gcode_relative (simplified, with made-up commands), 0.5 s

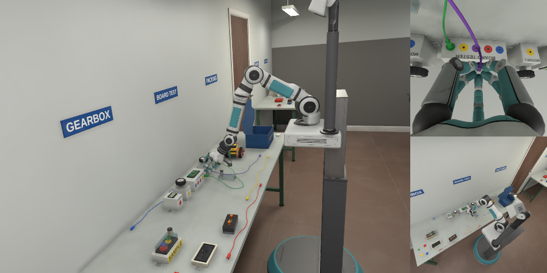R 650 153 125, 64 8 -76, 54 66 52, 12, tips 0 -17 146, 18 -1 146, 7 10 144, -8 11 144, -11 -4 144. Base. Camera -27 1761 843, 37 -89 -28, -93 -36 -8

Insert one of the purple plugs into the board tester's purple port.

G91 G1 X1.1 Y0.0 Z-11.5 A0.1 B0.7 C-0.1 S9.9
